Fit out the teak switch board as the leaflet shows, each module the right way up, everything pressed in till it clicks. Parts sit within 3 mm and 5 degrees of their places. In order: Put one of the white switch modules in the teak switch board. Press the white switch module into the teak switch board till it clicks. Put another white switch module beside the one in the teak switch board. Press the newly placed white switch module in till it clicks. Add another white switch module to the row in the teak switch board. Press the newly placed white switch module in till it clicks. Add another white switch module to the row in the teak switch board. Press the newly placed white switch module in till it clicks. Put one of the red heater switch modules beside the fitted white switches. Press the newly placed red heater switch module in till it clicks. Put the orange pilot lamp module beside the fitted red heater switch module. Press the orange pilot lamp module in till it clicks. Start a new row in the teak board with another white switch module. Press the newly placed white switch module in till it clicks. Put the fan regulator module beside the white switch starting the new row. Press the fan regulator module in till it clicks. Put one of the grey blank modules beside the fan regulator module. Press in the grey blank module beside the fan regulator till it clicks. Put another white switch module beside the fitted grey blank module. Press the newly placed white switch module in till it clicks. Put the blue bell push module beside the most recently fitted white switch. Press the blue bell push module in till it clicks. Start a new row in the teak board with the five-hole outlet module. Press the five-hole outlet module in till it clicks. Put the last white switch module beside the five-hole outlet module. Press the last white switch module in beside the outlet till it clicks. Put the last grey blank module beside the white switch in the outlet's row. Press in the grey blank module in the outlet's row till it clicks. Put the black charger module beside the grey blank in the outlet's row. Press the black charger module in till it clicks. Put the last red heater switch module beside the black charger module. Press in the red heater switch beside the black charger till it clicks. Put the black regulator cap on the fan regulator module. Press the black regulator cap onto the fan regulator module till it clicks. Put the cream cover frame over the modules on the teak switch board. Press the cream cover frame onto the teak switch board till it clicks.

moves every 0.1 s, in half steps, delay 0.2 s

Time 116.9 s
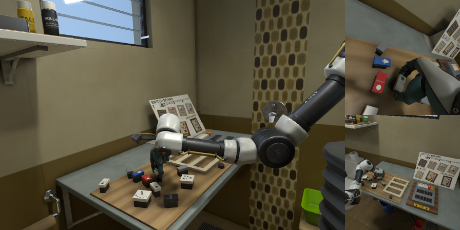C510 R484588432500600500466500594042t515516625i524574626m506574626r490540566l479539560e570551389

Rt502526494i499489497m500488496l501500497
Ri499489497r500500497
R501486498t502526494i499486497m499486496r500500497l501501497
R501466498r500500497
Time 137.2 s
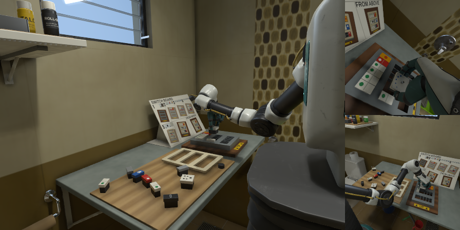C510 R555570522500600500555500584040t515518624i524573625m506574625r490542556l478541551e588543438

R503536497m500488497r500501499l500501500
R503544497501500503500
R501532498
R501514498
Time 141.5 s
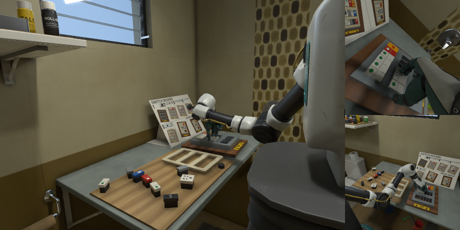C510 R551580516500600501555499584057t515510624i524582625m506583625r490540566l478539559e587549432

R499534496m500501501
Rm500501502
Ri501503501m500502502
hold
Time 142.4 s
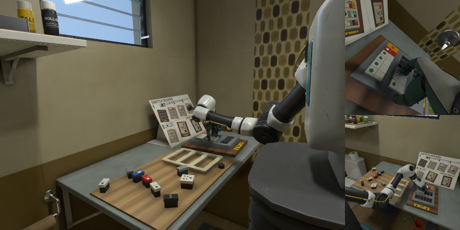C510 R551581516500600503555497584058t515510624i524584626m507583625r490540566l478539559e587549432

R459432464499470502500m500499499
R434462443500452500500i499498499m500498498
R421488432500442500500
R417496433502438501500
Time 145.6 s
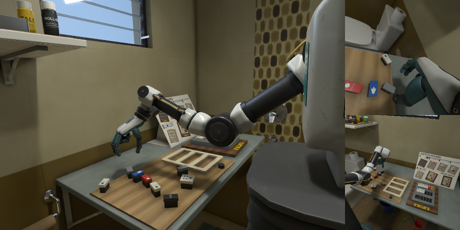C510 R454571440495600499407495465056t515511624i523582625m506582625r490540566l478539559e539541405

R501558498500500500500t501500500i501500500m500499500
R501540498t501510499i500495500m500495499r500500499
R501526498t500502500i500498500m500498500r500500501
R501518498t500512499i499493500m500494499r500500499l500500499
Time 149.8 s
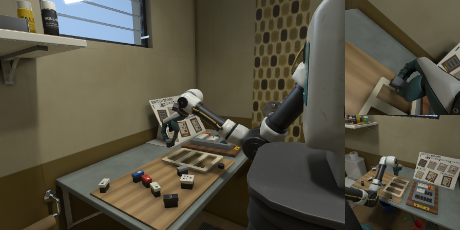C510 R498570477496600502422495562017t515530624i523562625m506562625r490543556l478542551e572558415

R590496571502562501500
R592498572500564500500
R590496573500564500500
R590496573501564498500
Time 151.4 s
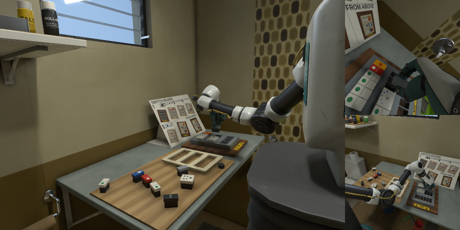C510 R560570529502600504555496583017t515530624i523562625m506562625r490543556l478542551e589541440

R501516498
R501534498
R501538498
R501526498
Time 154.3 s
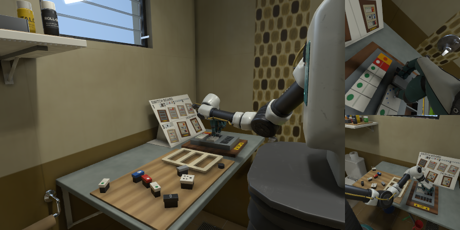C510 R560580529502600504554495584034t515523624i523572625m506572625r490540560l478540555e588544437

R499488496r500500502
R500470494t500494501r500500502l500500502
R505462504499500502500r500500502
R515470519495500503500t500498500r500500502
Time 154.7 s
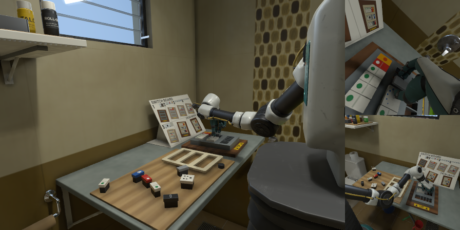C510 R560580530502600504554496584036t515521624i523572625m506572625r490540563l479538557e588543438

R519486525493500502500t500504500l500501501
R519496521495500503500t500505499
R511506512497500501500
R505514504
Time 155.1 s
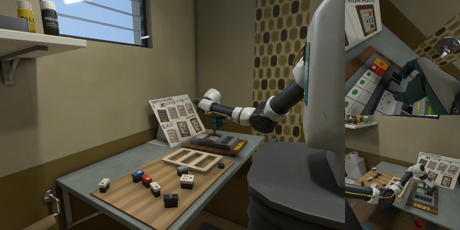C510 R562575533501600501554499584038t515518625i523572625m506572625r490540566l479539559e588539441

R501520496t500501500
R500524494
R501530496
R503528497
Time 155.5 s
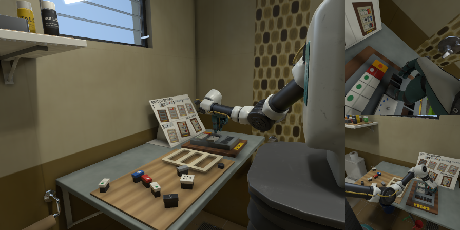C510 R563577535500600500554500584036t516521624i523572625m506572625r490540566l479539560e587539441

R504534495t499502500
R504536495
R502532494t499502501
hold
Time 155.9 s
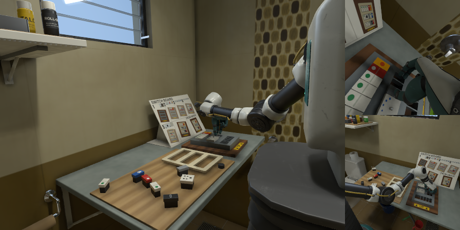C510 R563581535499600500554500584036t515521624i523572625m506572625r490540566l479539560e586539441

R501534496
hold
R502534494
R502530492t499503500
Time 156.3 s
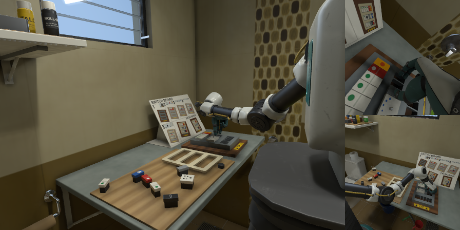C510 R563581535498600500554501584036t515521624i523572625m506572625r490540566l479539560e586538441

R502512492
R502490492
R499456491502496494500t499503500
R492426485503490497500t499502500
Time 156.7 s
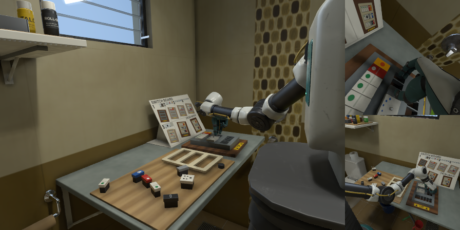C510 R563581535498600499554502584035t515521624i523572625m506572625r490540566l479539560e586539441

R475432467504472499500t500499500
R460462447502456501500t501498500
R449486437502444501500
R444494438502440501500
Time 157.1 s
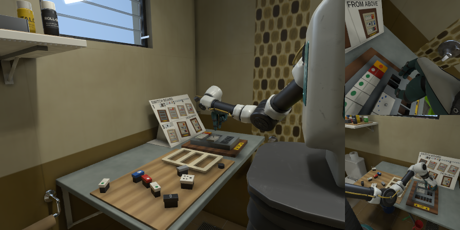C510 R561571532500600500547500588033t514523624i523572625m506572625r490540566l479539560e591539441

R444498438502440501500
R445498436500440500500
R445496436500438500500
R444496438501438503500
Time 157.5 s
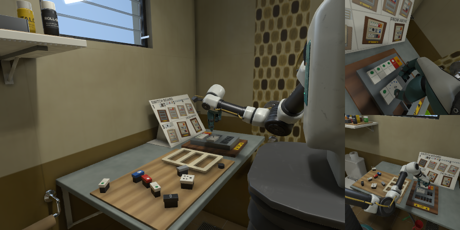C510 R550570520500600502509498600035t515522624i523572625m506572625r490540566l479539560e602544438

R446496438501440503500
R446498438501440503500
R444498438501440503500
R444496438501440503500
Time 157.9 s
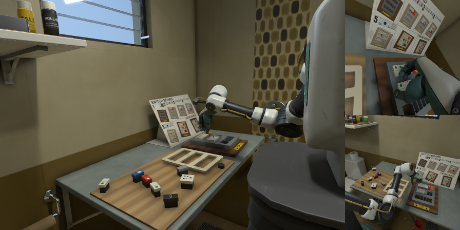C510 R538570506499600503464497593035t515522624i523572625m506572625r490540566l479539560e611545435

R444496438500440500500
R447496443500444500500
R456496454501454503500
R469498465501466503500
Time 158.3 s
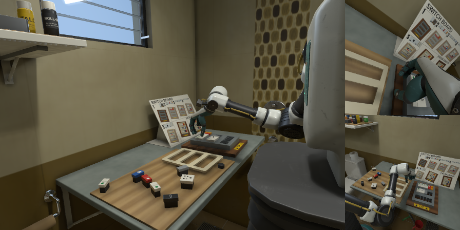C510 R529570496498600503433496574035t515522624i523572625m506572625r490540566l479539560e611546434

R485498481500482500500
R494496492
R499496497
R499496497499500502500
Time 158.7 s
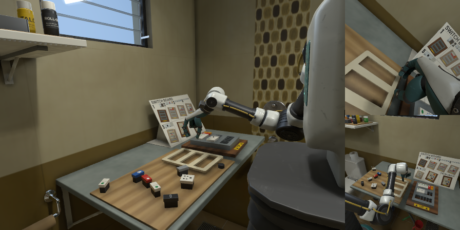C510 R522570489496600503417495555035t515522624i523572625m506572625r490540566l479539560e609547433

hold
hold
hold
B501502504
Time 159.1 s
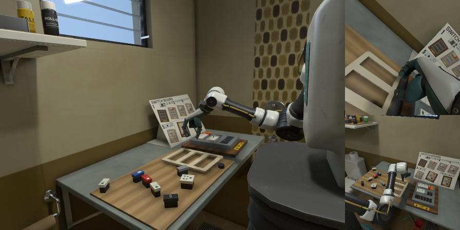C510 R522570489496600502416495555035t515522624i523572625m506572625r490540566l479539560e609547433

B502507514
B504514529
B506522544
B508528557
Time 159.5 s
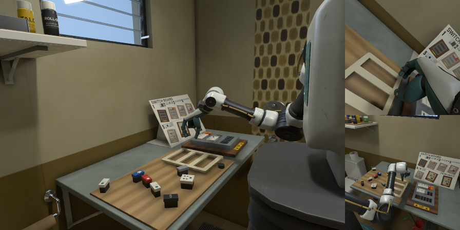C510 R517570486496600502415495552035t515522624i523572625m506572625r490540566l479539560e603547433

B509533566
B510536572
B510536572
B509535570
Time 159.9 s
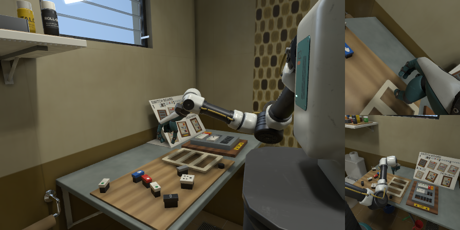C510 R482570463496600501407495537035t515522624i523572625m506572625r490540566l479539560e574547425

B508532566
B508527556
B506521544
B504514529
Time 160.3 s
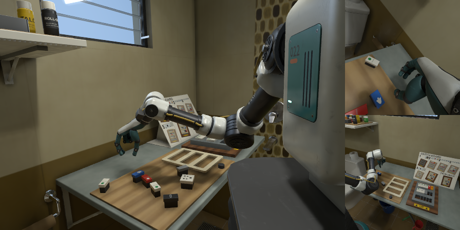C510 R451570435496600501402496520035t515522624i523572625m506572625r490540566l479539560e553547416

B502506513
hold
hold
R499518496t500496500i500504500m500504500 B500500500
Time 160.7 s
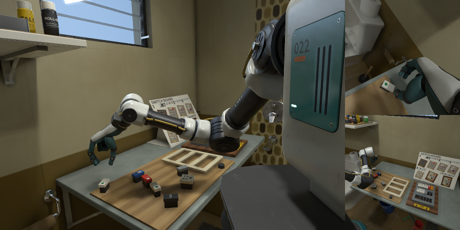C510 R438570418496600500401496510035t515522624i523572625m506572625r490540566l479539560e541547409

R495538488500498500500
R494548486
R496546492
R501542498
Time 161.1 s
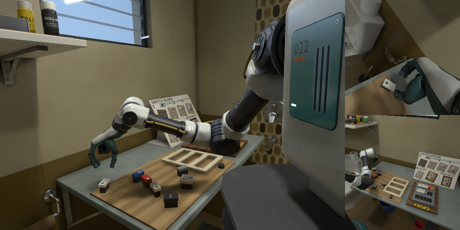C510 R438575418495600500401495510042t515518624i523575625m506576625r490540566l479539560e540550405

R503536499
R501528498
R501522498
R501518498
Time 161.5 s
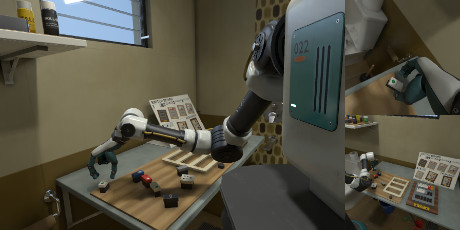C510 R437583418496600500401496510043t515518624i523576625m506576625r490540566l479539560e541553402

R501514498
R501508496
hold
R501498498
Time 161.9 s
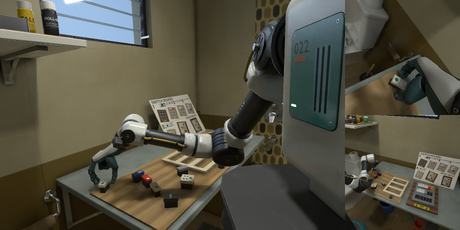C510 R437588418496600500401496510043t515518624i523576625m506576625r490540566l479539560e541554400

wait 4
R499494497
hold
hold
hold
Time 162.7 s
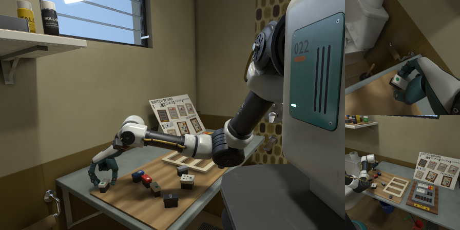C510 R437588417495600500401495510043t515518624i523576625m506576625r490540566l479539560e541555400

R501498496t500513500i500489500m500488500
hold
R501498496t500513500i500488500m500487500
Rt500503499i500498500m500498499
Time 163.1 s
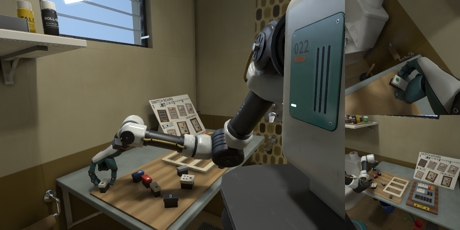C510 R437588417495600500401495510030t515524625i524570625m506570626r490540566l479539560e540555400

Rt501509497i500497499m500496498r500501498l500500498
Rt502517494i499493497m499493496r500500497
Rt502520493i499491497m499491496r500500497l501500497
Rr500500497
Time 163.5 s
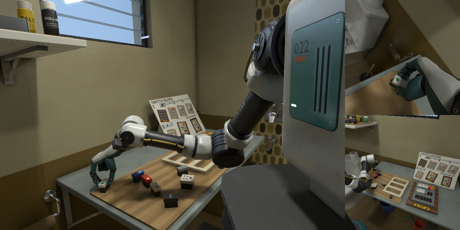C510 R437588417495600500401495510018t516531624i524565625m506564625r490540564l478539558e540555400

Ri498490497m500490496r500500497l501501498
R501492498r500500497l501501498
R501474498r500500497l500500498
R501450498l500500498
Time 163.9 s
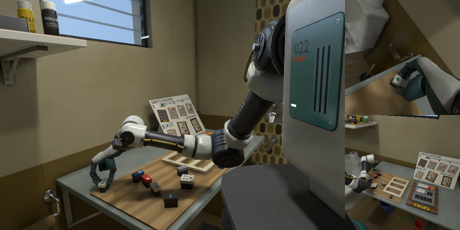C510 R437588417495600500401496510017t516532624i523565625m506564625r490540561l479540556e540555400

R503424499t501518494r500501497l500500498
R503410503500504500500
R506426519500522500500l500501498
R512454535500540500500
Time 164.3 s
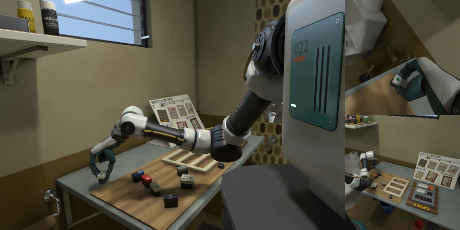C510 R437578417495600500401495510017t515532624i523565625m507564625r491541558l479540553e540552403

R518480550500554500500r499501499
R518490554500560500500
R519496557500562500500
R518496556500562500500r500502499l500501499
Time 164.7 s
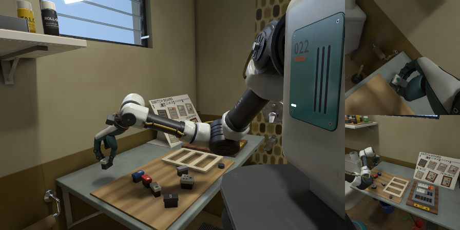C510 R439570425495600501407495537017t515532624i523565625m507564625r490542556l478541551e540549407

R519498559502562501500
R518498556503562499500
R519498557501562498500
R518496556500562500500
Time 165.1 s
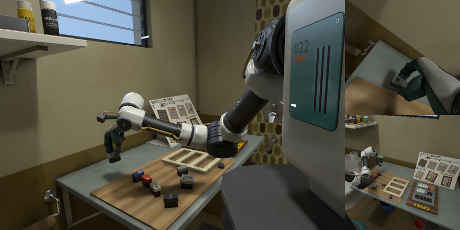C510 R443570437496600503431495573017t515532624i523564625m507564625r490543555l478542550e538550405

R519496557502562501500
R518498554501560498500
R519498557501560498500
R518496554501558498500
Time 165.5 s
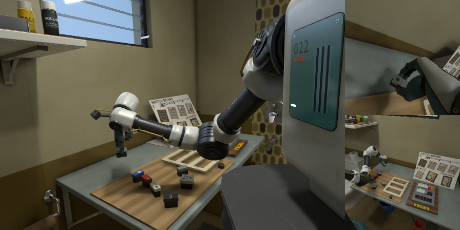C510 R446570449497600504468495595017t515532624i523564625m507564625r490543555l478542550e531549403

R515496545502550501500
R511496531502536501500
R508496515
R505496504501506498500
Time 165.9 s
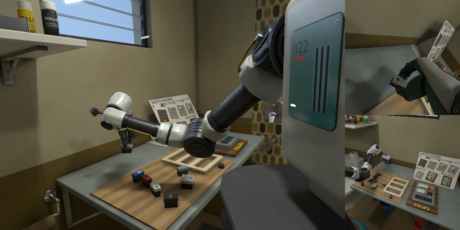C510 R449570460499600504504496600017t515532624i523564625m507564625r490543555l478542550e521546401

hold
hold
hold
B499499498
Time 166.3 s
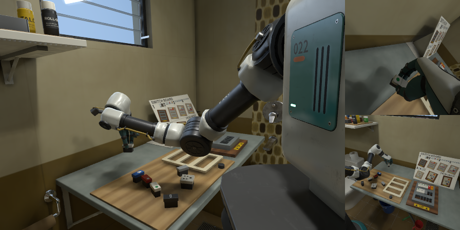C510 R450570461500600505510495599017t515532624i523564625m507564625r490543555l478542550e518545400

R501496496 B498494491
B495487481
B492480471
Rt500518494m499491497 B489474463
B487468455
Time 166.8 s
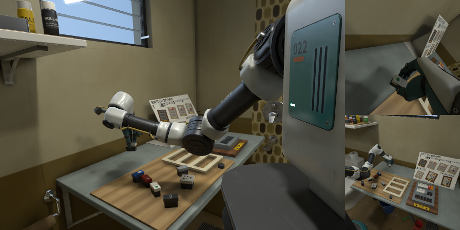C510 R457570468500600505513495599017t515532624i523564625m507564625r490543555l478542550e525545407

B485465449
B484462444
B482460441
B482460442
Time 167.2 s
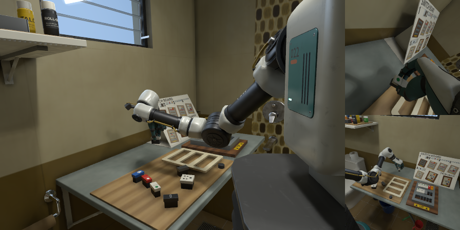C510 R482570490501600505525495597017t514532624i523564625m506564625r490543555l478542550e541545420

B483462444
B484463446
B486467450
B488471457
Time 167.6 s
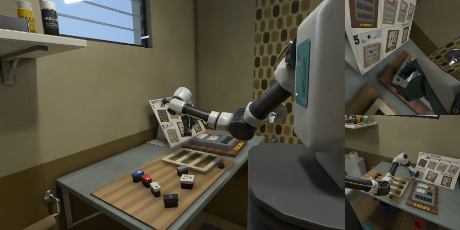C510 R524570516501600504541495591017t514532624i523564625m506564625r490543555l478542550e569545437

B490477466
B493483475
B496490485
hold
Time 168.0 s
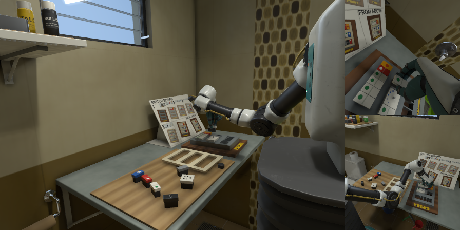C510 R557570531502600504552496585017t514532624i523564625m506564625r490543555l478542550e592545446

hold
R492516499502500501500 B500500500
R489536503
R492544504
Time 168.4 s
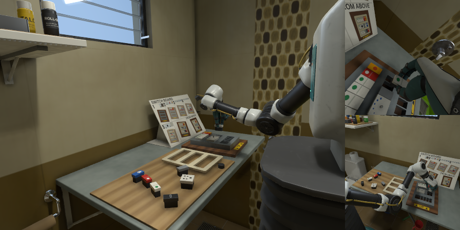C510 R564570533502600504554495584017t514532624i523564625m506564625r490543555l478542550e597545448

R497532501
R501514498
hold
hold
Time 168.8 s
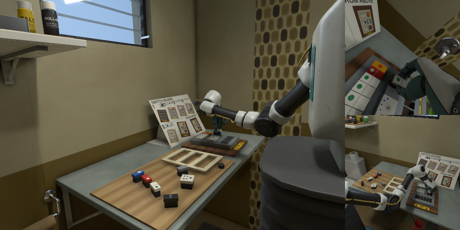C510 R563578534502600505554495584017t514532624i523564625m506564625r490543555l478542550e595547446

hold
hold
hold
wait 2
R503496497502498501500
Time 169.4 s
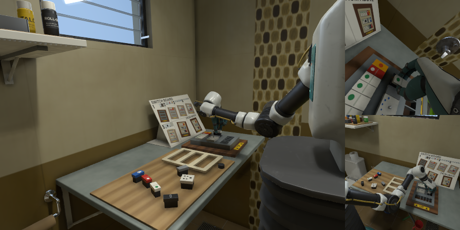C510 R562578534502600505554495584017t514532624i523564625m506564625r490543555l478542550e595547446

hold
R501502496
R501504498
R501510498t502517495i499489497m500490496
R501510496
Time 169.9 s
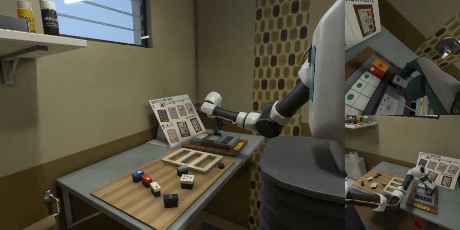C510 R563579534501600506554495584017t514532624i523564625m506564625r490543555l478542550e596547445

R501508496
Rt502519493i499491497
hold
hold
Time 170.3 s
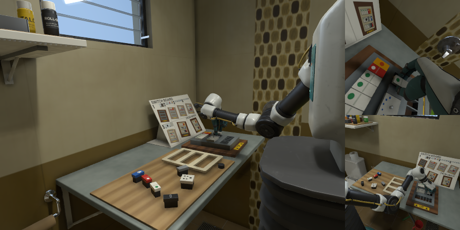C510 R563580534501600506554494584017t514531624i523563625m506564625r490543555l478542550e596548445

R501498498t501510498i500495499m500495499
R501496498t500500501i500500501m500499500
Rt500498500i500502500m500502500
R501494496t500496500i499504500m500504500
